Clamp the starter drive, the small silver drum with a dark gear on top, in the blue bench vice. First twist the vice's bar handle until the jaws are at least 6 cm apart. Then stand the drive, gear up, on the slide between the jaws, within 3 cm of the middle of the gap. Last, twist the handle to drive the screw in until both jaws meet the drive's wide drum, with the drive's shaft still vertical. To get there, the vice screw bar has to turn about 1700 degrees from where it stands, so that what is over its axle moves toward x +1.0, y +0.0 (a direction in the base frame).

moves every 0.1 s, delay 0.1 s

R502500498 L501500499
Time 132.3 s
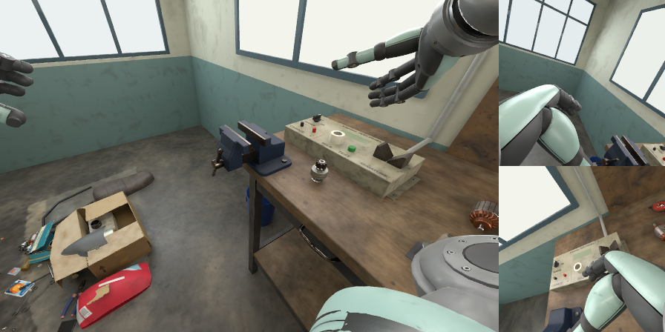C536 R549519340446549568583541537096t515488623i521606624m504606625r487607622e630515280 L440514304563554555556517419096t515512623i521394624m504394625r487393622e381559235

Lt507496501i500497499m500499500
Lt537474501i501491496m500491499r500496499
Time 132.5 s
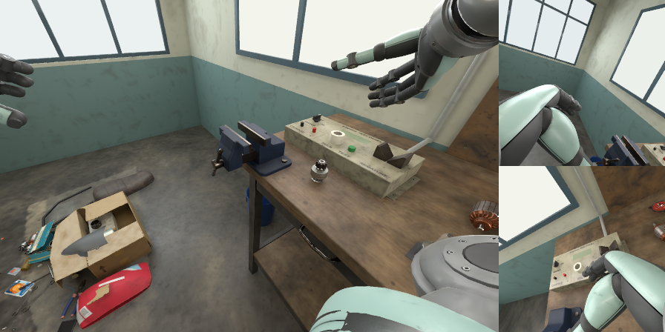C536 R549519340446549568583541537096t515488623i521606624m504606625r487607622e630515281 L440514304563554555556516419096t515512623i521394624m504394625r487393622e381559235

L501498498t558443487i503475486m500478495r499487495
R503500499 Lt551418467i505469479m500461482r497472485
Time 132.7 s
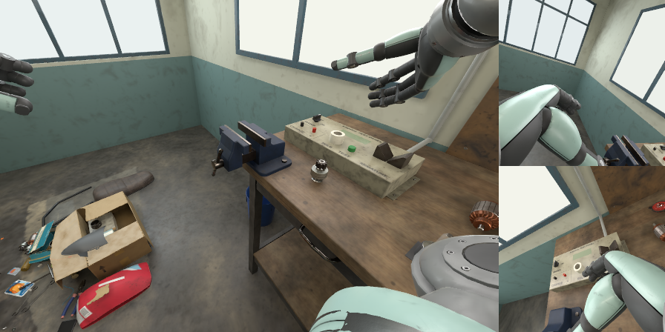C536 R549519340446549568583541537096t515488623i521606624m504606625r487607622e630515281 L440514304563554555556516419096t537500625i522390622m504389625r487391621e381559235

Lt512411453i505470475m500464479r495469480
Lt487437463i503485485m501480487
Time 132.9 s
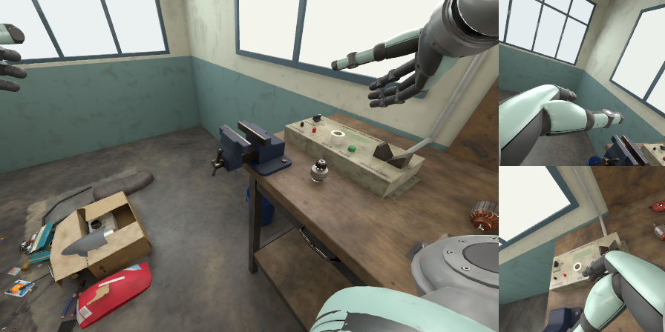C536 R549519340446549568583541537096t515488623i521606624m504606625r487607622e630515281 L440514304563554555556516419067t578447605i525367608m504363615r486373613e381559235

Lt479467480i501496496m501493493r498491492
Lt487489495i501498498m500501501
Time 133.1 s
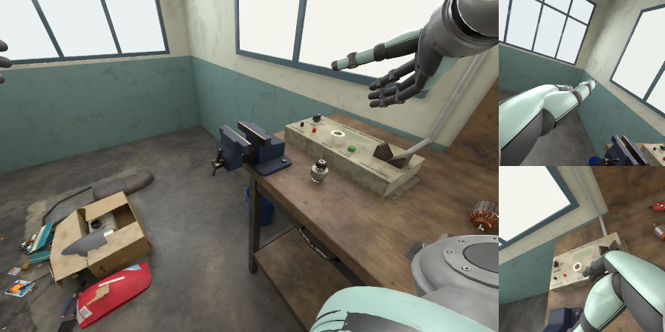C536 R549519340446549568583541537096t515488623i521606624m504606625r487607622e630515281 L440514304563554555556516419035t567404579i526360601m504350606r483359601e381559235

Lt495503506i501507506m500530517r501513510
Lt491511513i502519515m500585512r503557521
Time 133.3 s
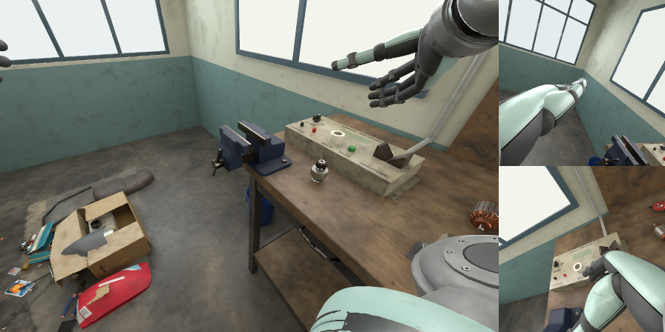C536 R549519340446549568583541537096t515488623i521606624m504606625r487607622e630515281 L440514304563554555556516419029t559399576i527359600m504351606r483358601e381559235

Lt484517516i502528519m501605470r506597494
Lt475518512i502520513m501576442r507589454
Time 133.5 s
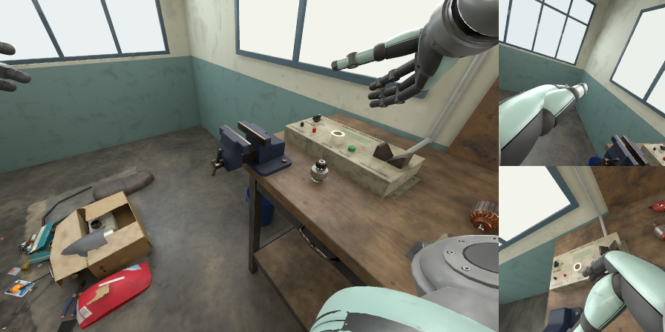C536 R549519340446549568583541537096t515488623i521606624m504606625r487607622e630515281 L440514304563554555556516419001t554406586i528372611m504409625r485393620e381559235

Lt482513508i500513507m501528448r503548439
Lt490507502i500506502
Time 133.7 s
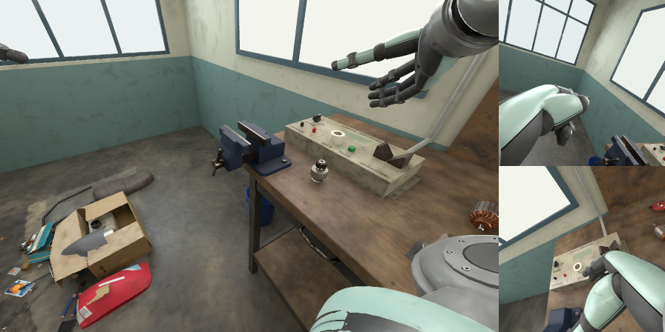C536 R549519340446549568583541537096t515488623i521606624m504606625r487607622e630515281 L440514304563554555556516419000t538417594i529386620m505460577r489462585e381559235

Lt498502499m500499493
Lt500501499i500501500r500499496
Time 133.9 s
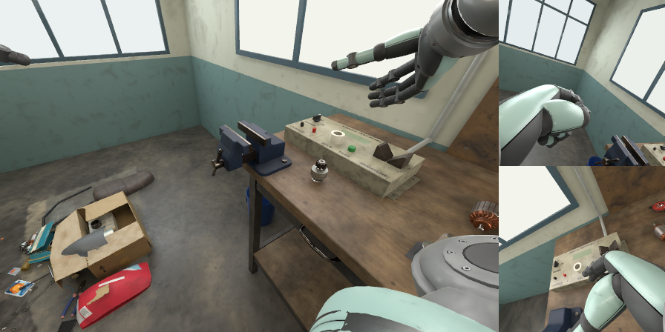C536 R549519340446549568583541537096t515488623i521606624m504606625r487607622e630515281 L440514304563554555556516419000t533421596i529390621m506460566r490463561e381559235

hold
Ri501500500r500489501 Lt500501500
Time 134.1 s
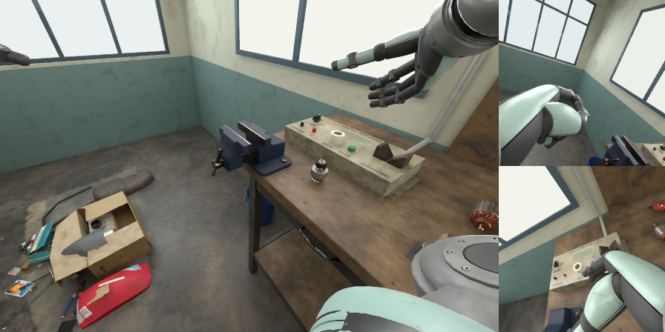C536 R549519340446549568583541537096t515488623i521606624m504606625r487607622e630515281 L440514304563554555556516419000t533421594i529390621m505460564r490463559e381559235

Ri502500500m501500500r500458494
Rm502500500r502436467
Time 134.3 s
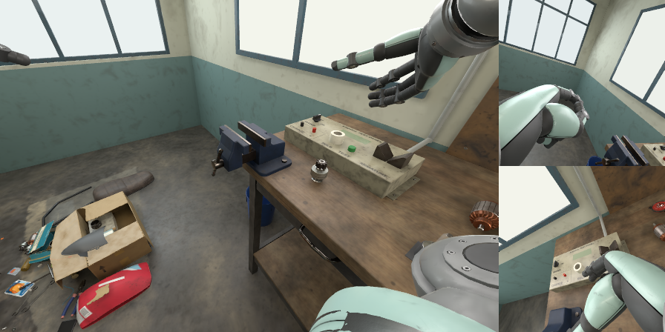C536 R549519340446549568583541537096t515488623i522605624m504606625r487600622e630515281 L440514304563554555556516419000t533422595i529390621m505459564r490462559e381559235

Ri502500500m502500500r503448447
Rr502476456
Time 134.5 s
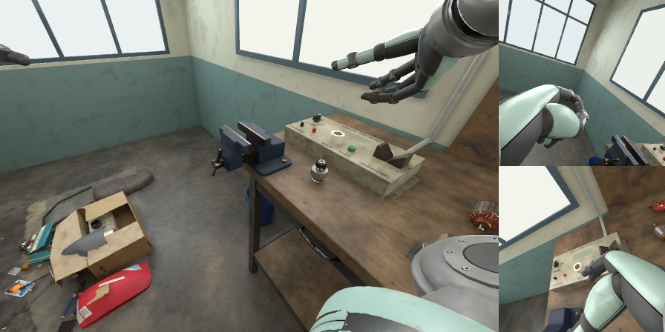C536 R549519340446549568583541537096t515488623i523605624m505606625r488551604e630515281 L440514304563554555556516419000t533422594i529390621m505459564r490462559e381559235

Rr501496478
Rr500499493
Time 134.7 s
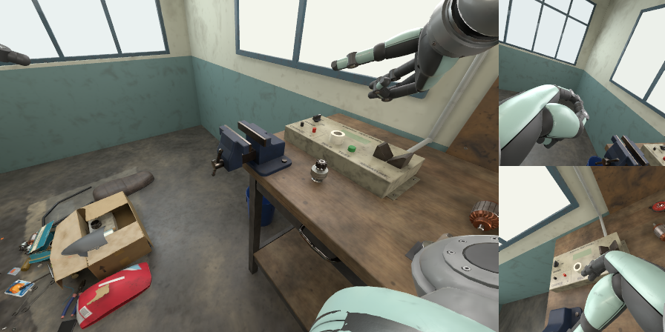C536 R549519340446549568583541537096t515488623i524605624m506606625r490540572e630515281 L440514304563554555556516419000t533422594i529390621m505459564r490462559e381559235

Ri500498501r500500495
R503501501500498498500t500504501i500493501m500496500 L503505504500501498500
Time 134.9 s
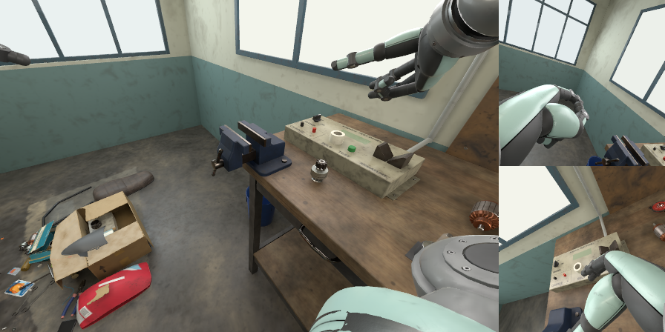C536 R549519340446549568583541537096t515488623i524605624m506606625r490539569e630515281 L440514304563554555556516419000t533422594i529390621m505459564r490462559e381559235

R505505504499495494500t500507501i500490501m500493500 L506515512499503494500
R506509507499492491500t500510501i500489500m500490500 L508523519498504491500
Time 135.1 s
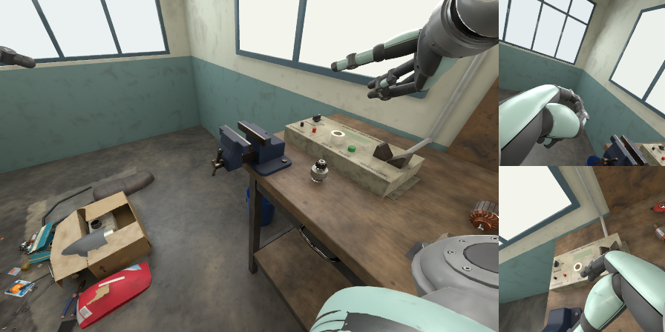C536 R550520341445551567583539539096t515490624i524600626m506604625r490540567e630516281 L440516305565553554556515418000t533422594i529390621m505459564r490462559e381560236

R506513509499490488500i500496500m500490500 L509526521498505490500
R506514510500488487500t500505500i500497500m500495500 L510526522498505489500
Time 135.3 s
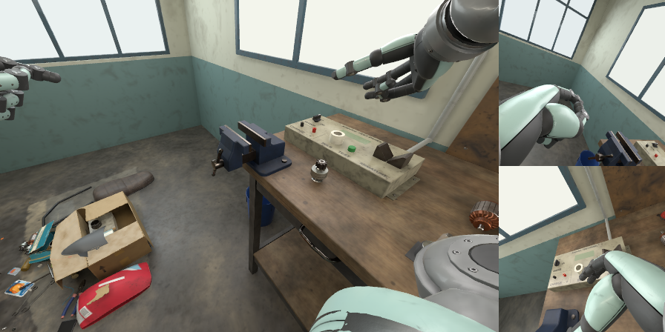C536 R550522342445555562583534544084t515496624i524593625m506598625r490540566e630518282 L442521310571549551554510416000t533422594i529390621m505459564r490462559e383566236

R507515509500488486500t500501500m500499500 L510526521498505489500
R507515508500488486500t500509501i500494500m500497500r500500499 L510526521498505489500
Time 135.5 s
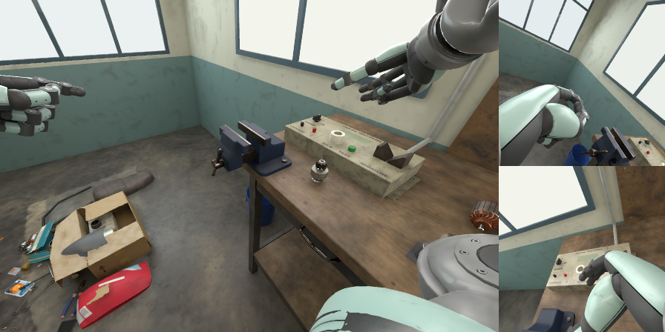C536 R551526345445561557582526551080t515499624i524593626m506594625r490540566e631520281 L444526314576544547551504414000t533422594i529390621m505459564r490462559e386573236

R506515508499488486500t500502500i500499500m500498500r500501500 L510527522498505489500
R505516508499489486500t500508501i500498500m500496500r500500499 L509527522498505489500
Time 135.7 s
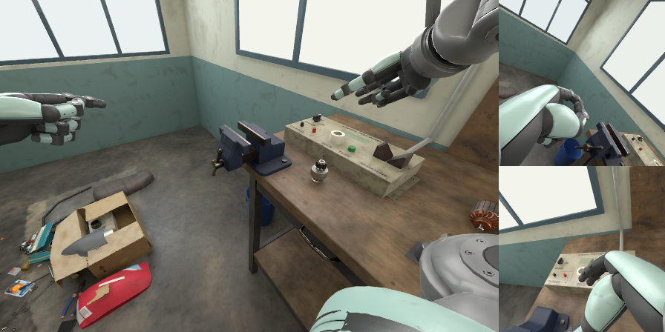C536 R552529346447567552579518558074t515502625i524590626m506593625r490540566e632521279 L446532319581538543548498412000t533422594i529390621m505459564r490462559e390579237

R505516508500489486500t500498500i500503500m501500500r500500501 L509527522498504490500
R504516508500488487500 L510526522498504490500
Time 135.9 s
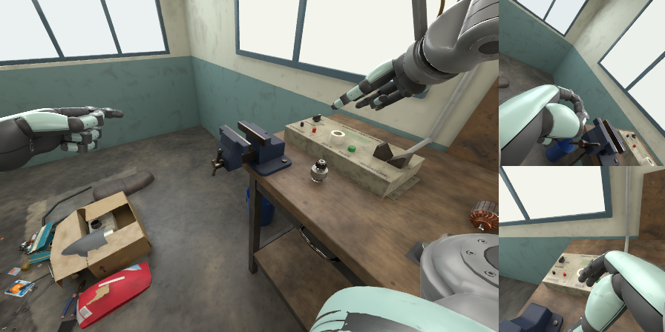C536 R553533348450573547576510565071t515504625i524590626m506592625r490540566e632521277 L448538324586532540544493410000t533422594i529390621m505459564r490462559e393585237

R505514509500488487500m500501500 L510526522498505489500
R505514509499488486500 L510526521498505489500
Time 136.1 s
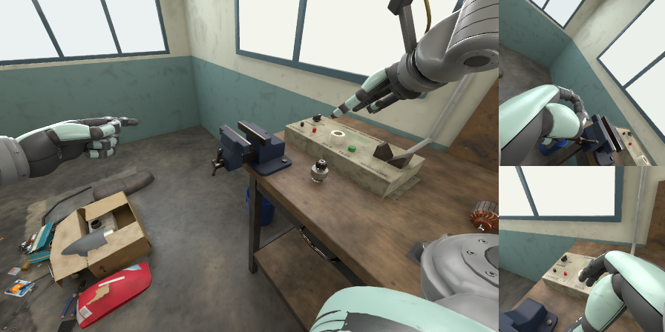C536 R554537350453577542570504571074t515502625i524592626m507592625r490540567e633521275 L451543329589526536540489409000t533422594i529390621m505459564r490462559e397590237

R505515509499489486500r500500499 L510527522498505489500
R505515509500489487500 L510527522498505489500
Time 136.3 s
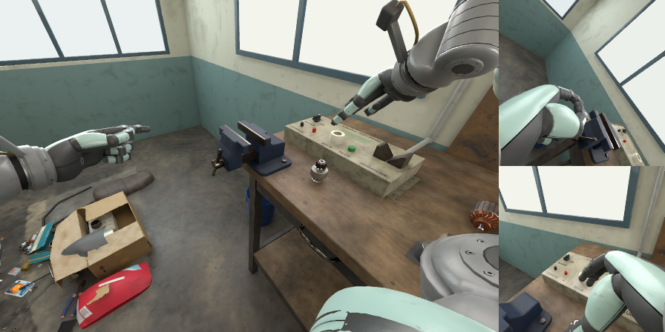C536 R554540352458583538563497577075t515502625i524592626m506592625r490540567e633521275 L452549334593520532535484408000t533422594i529390621m505459564r490462559e401594237

R505515509500488487500 L510527522498505490500
R505515509499488486500 L511526521498504490500e509503506
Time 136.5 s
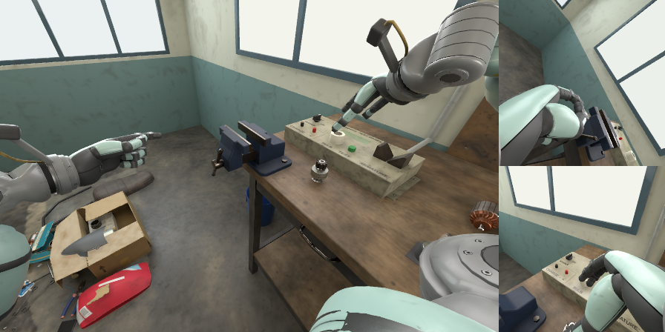C536 R555544354463586534556492582075t515502625i524592626m506592625r490540566e633520274 L455555338595512528530480407000t533422594i529390621m505459564r490462559e406598238

R504515509499488486500 L512526521498504491500e505499507
R502521509500489487500 L514525521498503492500e503495509
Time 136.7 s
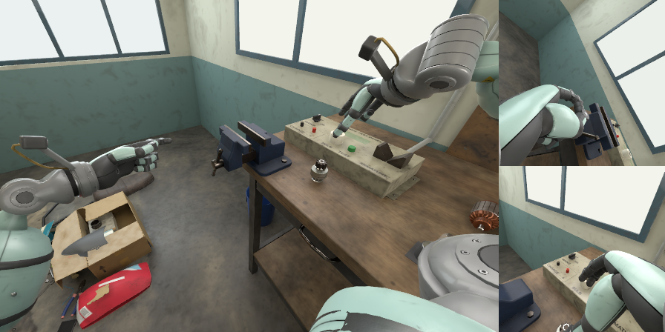C536 R556547357469590530547487587075t515502625i524592626m506592625r490540566e632519275 L457560343597506525525476406000t533422594i529390621m505459564r490462559e408599238

R501529510500489488500 L518523520499502494500e503493512
R501535508500492491500 L520520518499501496500e506494514
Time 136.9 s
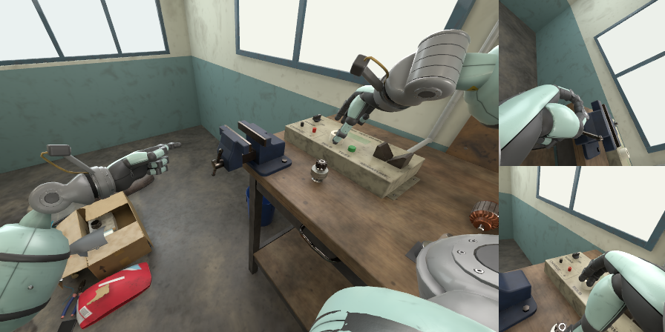C536 R557552359475593528539483591075t515502625i524592626m506592625r490540566e632519276 L460566348598501522521474406000t533422594i529390621m505459564r490462559e409599239

R500537506500496496500 L523517516e514498516
R499528503500499499500 L519511511
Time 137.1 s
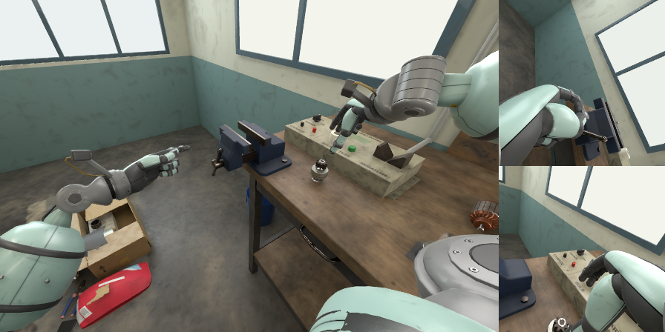C536 R557560361479594526533482593075t515502625i524592626m506592625r490540566e631518278 L465570352598498521520473406000t533422594i529390621m505459564r490462559e409598241

R500512500 L510504504
hold
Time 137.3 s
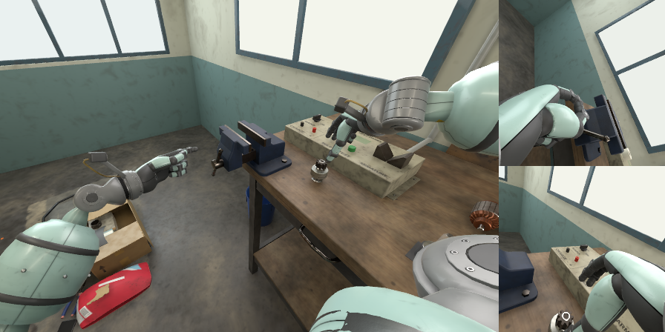C536 R556566361480595525532482593075t515502625i524592626m506592625r490540566e631519279 L468572354598498521520473406000t533422594i529390621m505459564r490462559e412598243

R501498498
hold
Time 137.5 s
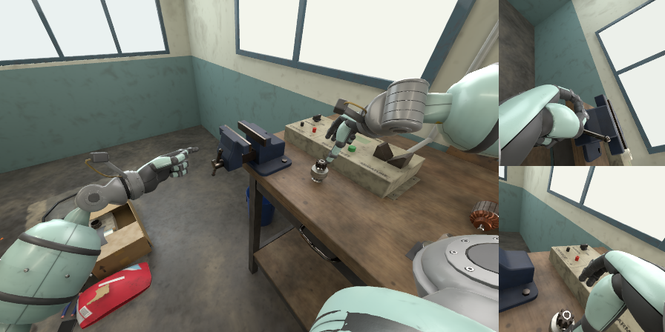C536 R556566361480594526532482593075t515502625i524592626m506592625r490540566e631519280 L468572354598498521520473406000t533422594i529390621m505459564r490462559e412598244

hold
hold
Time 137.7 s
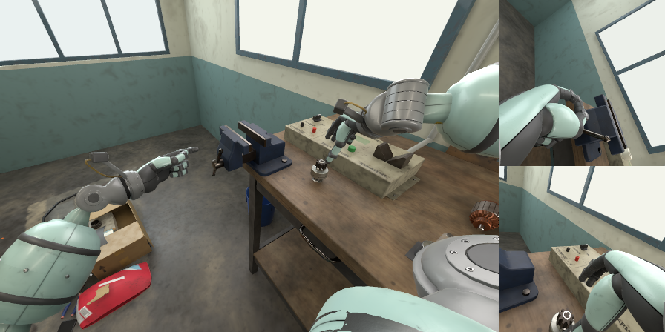C536 R556566361480594526533482593075t515502625i524592626m506592625r490540566e631519280 L468572354598498521520473406000t533422594i529390621m505459564r490462559e412598244

R503498499 L502498497
hold
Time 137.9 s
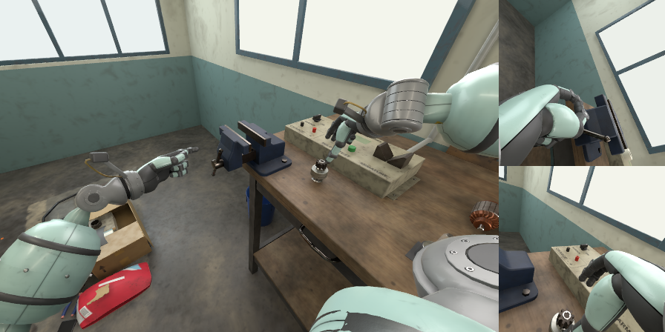C536 R556566361480594526533482593075t515502625i524592626m506592625r490540566e631519280 L468572354598498521520473406000t533422594i529390621m505459564r490462559e412598244

hold
hold
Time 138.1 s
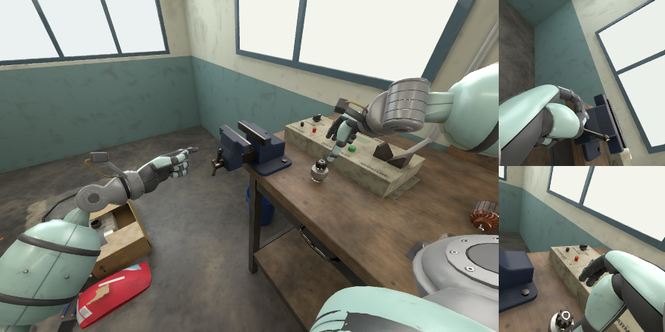C536 R556565361480594526533482593075t515502625i524592626m506592625r490540566e631519279 L468572354598498521520473406000t533422594i529390621m505459564r490462559e412598244

R502501499t500498500 L501500501
R500511500t500501500i500497500m500496500 L504507511
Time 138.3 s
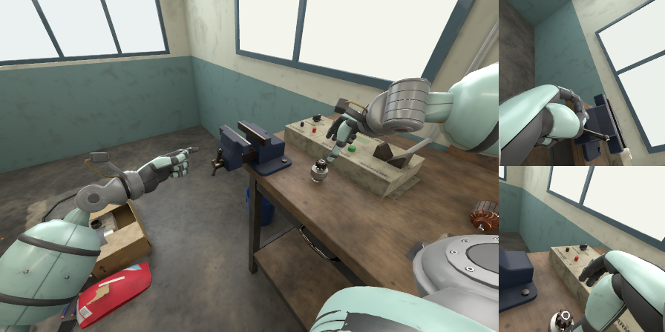C536 R556566361480594526533482593076t515502625i524592626m506592625r490540566e631519279 L468572354598498521520473406000t533422594i529390621m505459564r490462559e412598243

R497521501t500505500i500494500m500493500 L508516521
R496528503t500509500i500491500m500490500 L514527524
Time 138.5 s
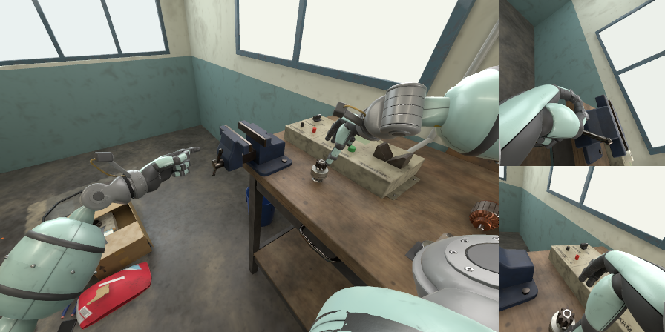C536 R556568362480594526533482593074t515501625i524591626m506590625r490540566e631519280 L469574358598498521520473406000t533422594i529390621m505459564r490462559e414598245

R497528503t500509500i500489500m500489500 L519533521
R497522501t500509500i500489500m500489500 L520536509
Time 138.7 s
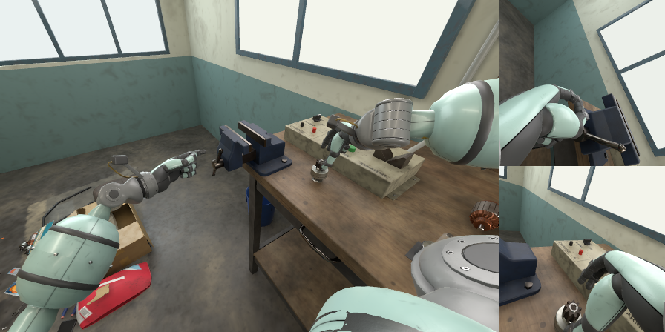C536 R555575362480594526533482593062t515507625i524585626m506584625r490540566e630520283 L472581363598498521520473406000t533422594i529390621m505459564r490462559e418598248

R498515500t500509500i500489500m500489500 L518534496
R500507499t500509500i500489500m500489500 L515528486
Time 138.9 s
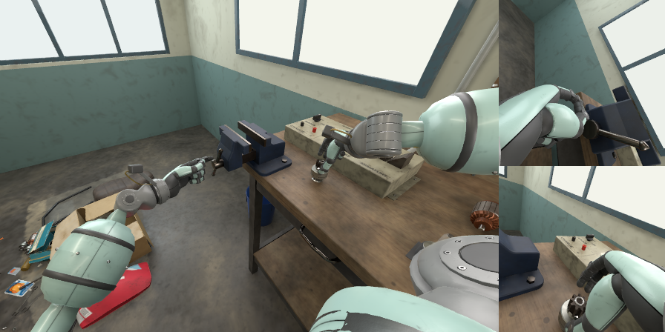C536 R554579363480594526533482593050t515512625i524578626m506577625r490540566e630521285 L476589364598498521519473406000t533422594i529390621m505459564r490462559e423600249

Rt500509500i500489500m500489500 L515521479
Rt500510500i500492500 L518513471
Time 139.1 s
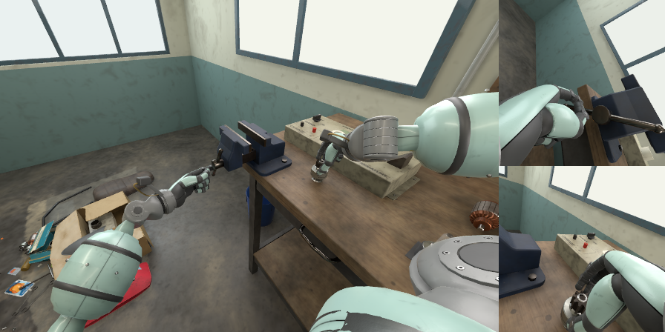C536 R554580363480594526533482593038t515517625i524571626m506570625r490540566e629522287 L479594361598498521520473406000t533422594i529389621m505459564r490462559e426604247

Rt500511500i500494500m500495500 L523506464
Rt500505499i500498499m500499499 L525491460i496508504
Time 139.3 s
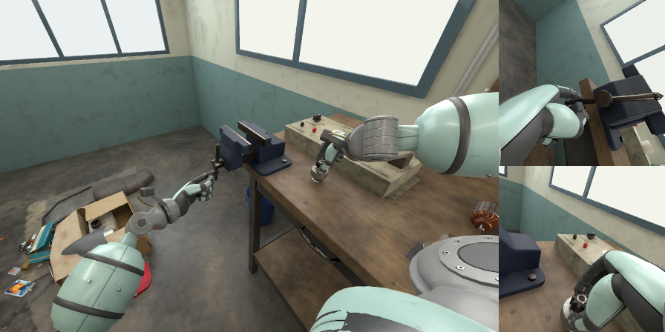C536 R554581363480594526533482593027t515523625i524566626m506566626r490540566e629522286 L483597355598498522520474406000t533422594i532382618m505459564r490462559e426607242

Rt501510497i499494498m500494498r500500499 L525475461i496510505
Rt502525491i498486495m499486494r500500497 L519459470
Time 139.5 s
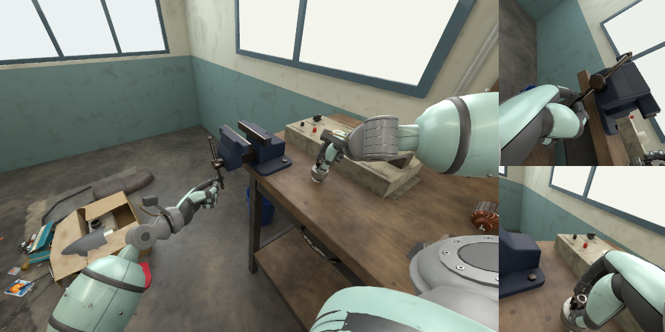C537 R554580363480595526533482593025t515525625i524565625m506566625r490540566e630522286 L488595348598499522521473406000t533422594i529381617m505459564r490462559e426611236

Rt504538482i497480492m499480490 L511448483i500513506e491489511
R501499498t504538482r500500497 L500445500i501510504e479473526
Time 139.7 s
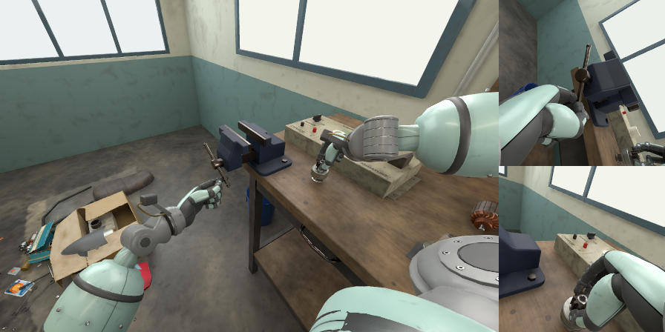C536 R554581363480595526533482593021t515527624i524563625m506564625r490540564e629522286 L490587343598499522521472406000t533422594i525383618m505459564r490462559e426612234

Rt504539482i497480493m500478490r500500497 L489449515i505512505e477465533
L480462528i507511504
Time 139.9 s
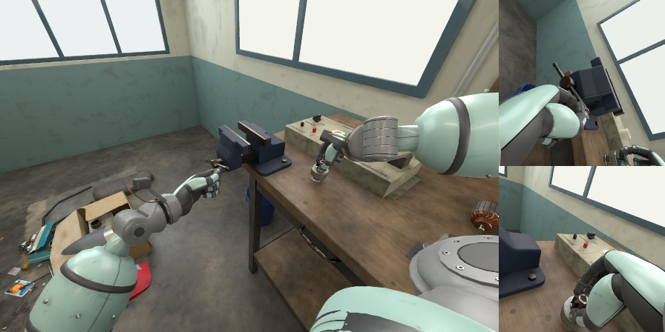C536 R554581363480594526533482593020t516528624i524562624m505564625r490540562e629522287 L489577345598499522521471407000t533422594i521389621m505459564r490462559e422608238

Rt504537483r500500497 L475478536i509507502
Rt504534486i496484494m497481492r500501497 L475500539i507505501
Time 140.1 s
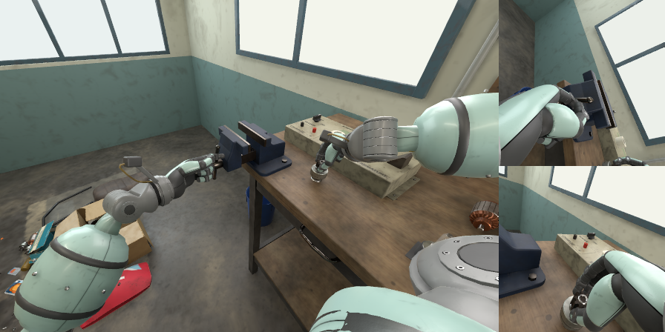C536 R554581363480594526533482593020t515527624i525561625m509564625r490540561e629522287 L484571352598498522520471406000t533422594i524400625m505459564r490462559e419602245

R502498500t504529489i496488495m497484493 L476520537i505499499
R502489500t503523492i497491497m497486495r500501498 L483538526i504494498
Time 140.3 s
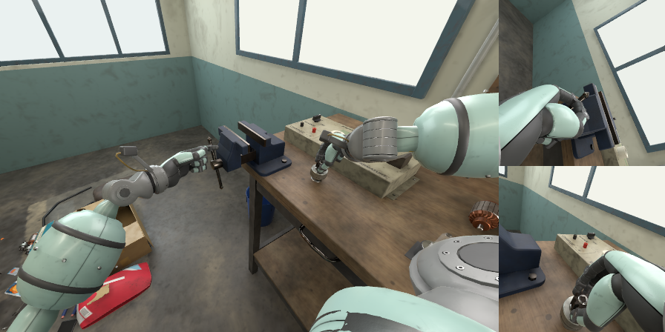C536 R554581363480594526533482593020t515527624i525561625m507564625r490541559e629522288 L479572360598498521520473406000t533422594i528408626m505459564r490462559e418597249

R501478500t502518495i498493498m499489496r500501498 L491549513i503489497
R498468501500499500500t501512497i499495499m500492497e498511512 L503553495i502487497
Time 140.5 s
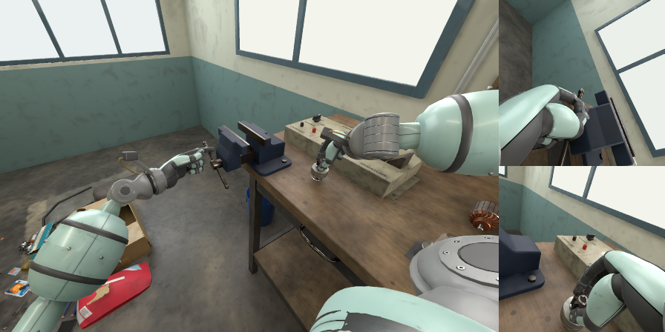C536 R554578363480594526533482593021t515527624i524562625m506564626r490541558e629522287 L476579364598498521520474405000t533422595i532408626m505459564r490462559e420597251

R494461502500498500500t501513496i499494498m500491496r500501499 L513550480i499487497
R486460504500496500500t501516496m500490496r500501499 L522538467i496488497
